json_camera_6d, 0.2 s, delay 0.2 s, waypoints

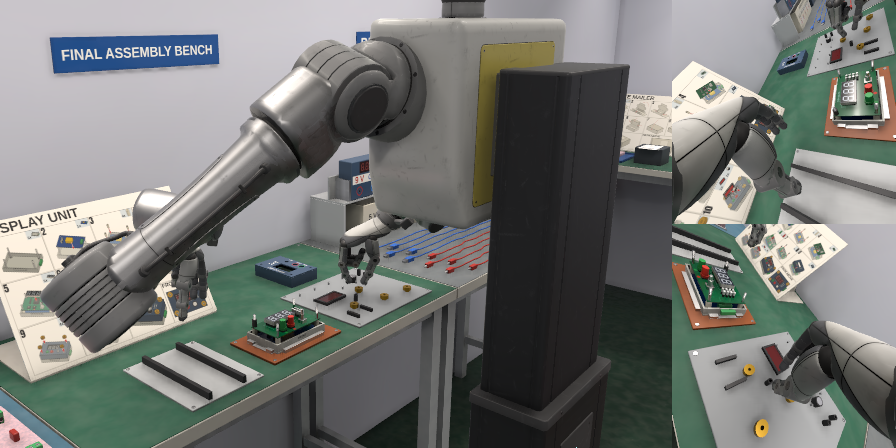R 46 123 1557, -5 96 29, -99 -8 10, 7, tips 16 34 134, 17 68 135, 7 47 80, -11 43 71. L -273 148 1299, 0 96 28, -3 28 -96, 84, tips 11 -1 133, 26 -101 135, 7 -101 135, -11 -43 71. Base. Camera 1418, 0 -96 -28
{"right": {"position": [0.046, 0.123, 1.557], "rotation": [-0.118, 0.281, -0.952, -0.992, -0.084, 0.098], "gripper": 0.007, "thumb": [0.016, 0.034, 0.134], "index": [0.017, 0.068, 0.135], "middle": [0.007, 0.047, 0.080], "ring": [-0.011, 0.043, 0.071]}, "left": {"position": [-0.273, 0.148, 1.299], "rotation": [1.000, 0.010, -0.027, -0.029, 0.283, -0.959], "gripper": 0.084, "thumb": [0.011, -0.001, 0.133], "index": [0.026, -0.101, 0.135], "middle": [0.007, -0.101, 0.135], "ring": [-0.011, -0.043, 0.071]}, "base": [0.000, 0.000, 0.000]}

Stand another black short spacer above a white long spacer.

{"right": {"position": [0.045, 0.123, 1.555], "rotation": [-0.119, 0.281, -0.952, -0.992, -0.084, 0.099], "gripper": 0.007, "thumb": [0.015, 0.034, 0.134], "index": [0.016, 0.067, 0.135], "middle": [0.007, 0.047, 0.080], "ring": [-0.011, 0.043, 0.072]}, "left": {"position": [-0.272, 0.148, 1.299], "rotation": [1.000, 0.010, -0.027, -0.029, 0.283, -0.959], "gripper": 0.085, "thumb": [0.011, 0.000, 0.133], "index": [0.026, -0.101, 0.135], "middle": [0.007, -0.101, 0.135], "ring": [-0.011, -0.043, 0.072]}, "base": [0.000, 0.000, 0.000]}
